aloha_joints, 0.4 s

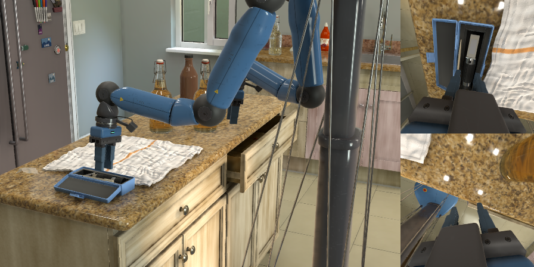R joints 20 -18 128 2 -105 -49, 322 -300 1007, 10 -1 -99, 48 -87 6, 46. L joints 3 19 83 -10 -99 -16, 554 282 983, 2 17 -99, -18 -97 -17, 32. Torso joints 845. Base. Camera -286 1694 1579, 33 -90 -29, -94 -35 0
[0.060, 0.326, 1.442, -0.171, -1.731, -0.271, 0.34, 0.357, -0.313, 2.241, 0.026, -1.828, -0.854, 0.49, 0.845, 0.000, 0.000, 0.000]

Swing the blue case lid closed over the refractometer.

[0.135, 0.341, 1.488, -0.114, -1.765, -0.753, 0.44, 0.355, -0.313, 2.241, 0.026, -1.828, -0.853, 0.49, 0.845, 0.000, 0.000, 0.000]
